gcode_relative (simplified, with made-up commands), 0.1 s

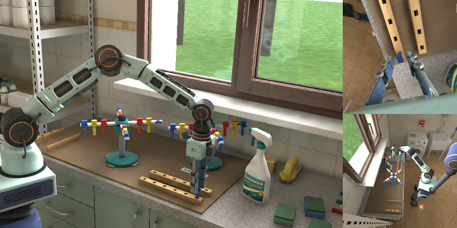R 533 -319 985, 0 0 -100, 95 31 0, 36. Base. Camera -347 -1251 1695, 59 74 -33, 79 -61 4

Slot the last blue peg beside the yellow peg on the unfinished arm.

G91 G1 X0.0 Y0.0 Z0.0 A0.0 B0.0 C0.0 S0.0
